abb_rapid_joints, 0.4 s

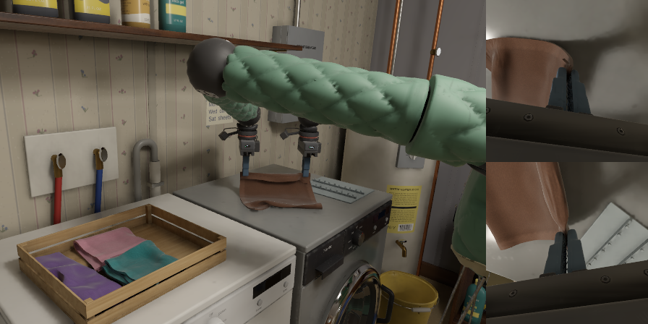R joints 91 44 -97 115 -93 84 -155, 696 -139 84, 0 1 -100, 71 -70 0, 4. L joints 102 22 -113 88 102 -72 107, 848 14 83, 0 0 -100, 71 -70 0, 4. Torso joints 654. Base. Camera 35 944 449, 64 -72 -26, -74 -67 4
T_ROB_R: MoveAbsJ [90.7,44.3,-96.9,114.7,-92.9,83.5,-155.0], vmax, fine, tool0;
T_ROB_R: g_MoveTo 4.2;
T_ROB_L: MoveAbsJ [102.1,22.4,-113.3,88.1,101.7,-71.8,107.1], vmax, fine, tool0;
T_ROB_L: g_MoveTo 4.1;
Set_torso [653.5];
Set_base [0.0,0.0,0.0];

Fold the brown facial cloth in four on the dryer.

T_ROB_R: MoveAbsJ [90.7,44.1,-96.9,114.5,-92.8,83.6,-155.1], vmax, fine, tool0;
T_ROB_R: g_MoveTo 4.9;
T_ROB_L: MoveAbsJ [102.2,22.6,-113.3,88.2,101.6,-71.8,107.2], vmax, fine, tool0;
T_ROB_L: g_MoveTo 4.8;
